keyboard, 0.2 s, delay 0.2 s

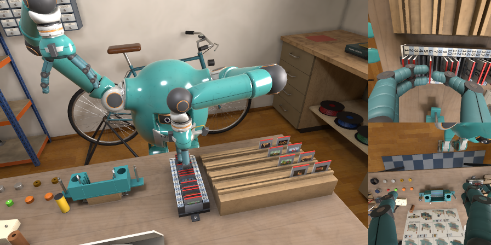R -359 273 648, 0 100 0, 99 0 17, 126, tips 0 -75 146, 12 74 147, -12 74 147. L -32 535 566, -1 100 0, 16 0 -99, 5, tips 0 12 129, 12 -10 130, -12 -10 130. Base. Camera 598, -3 55 83, 100 6 0

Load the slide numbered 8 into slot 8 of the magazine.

L> d26 r24 s7 z8
